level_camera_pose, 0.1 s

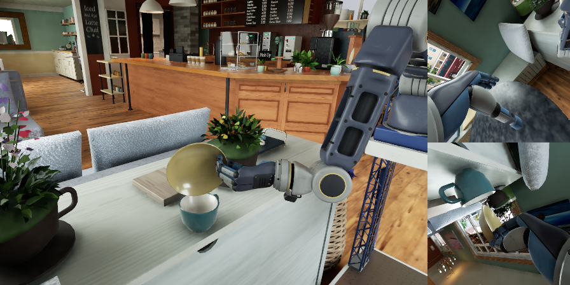R 24 252 536, -67 -14 73, -74 17 -65, 0, tips 10 33 104, 17 44 104, 4 44 105, -10 47 101. L 455 28 331, 0 100 0, 74 0 67, 81, tips 13 10 103, 18 -89 104, 3 -89 105, -11 -90 102. Camera 408, 1 35 94, 100 -2 0
R506563384433486573426517435000t500500500i500500500m500500500r500500500 L614507333500600500574500567081t500500500i500500500m500500500r500500500

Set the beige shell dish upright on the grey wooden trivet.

R504561386436494577423504436000t501527486i500487494m500497499r500492495
